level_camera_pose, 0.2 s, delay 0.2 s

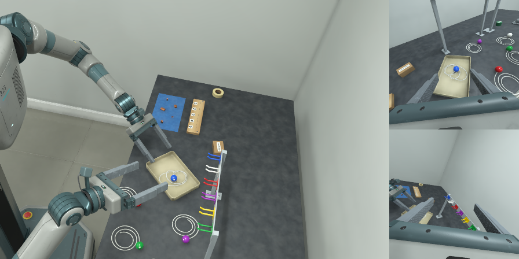R -19 899 645, 75 21 63, 66 -29 -69, 128. L 12 1234 1012, 64 59 -49, -60 0 -80, 100. Camera 1345, 9 72 68, 99 -13 0
R495725411575521563566471431128 L503808503564559451440500420100

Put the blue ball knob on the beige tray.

done
